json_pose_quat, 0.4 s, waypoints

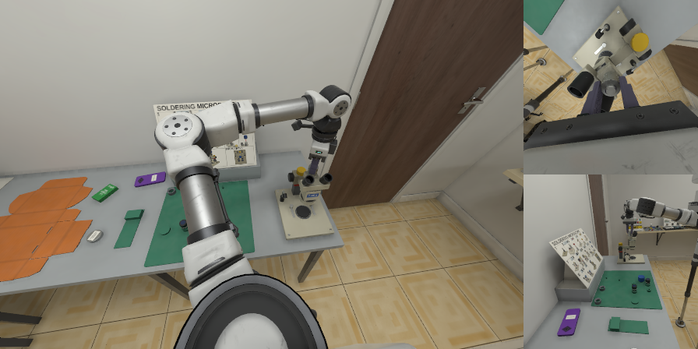R 659 -243 269, 1 0 -100, 89 -46 0, 31. Base. Camera 250 -10 678, 69 -9 -72, -13 -99 0
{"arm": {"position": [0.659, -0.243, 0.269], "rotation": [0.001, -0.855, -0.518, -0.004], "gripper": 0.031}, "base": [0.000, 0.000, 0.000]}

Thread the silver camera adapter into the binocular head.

{"arm": {"position": [0.658, -0.243, 0.266], "rotation": [0.001, -0.992, -0.126, 0.000], "gripper": 0.000}}
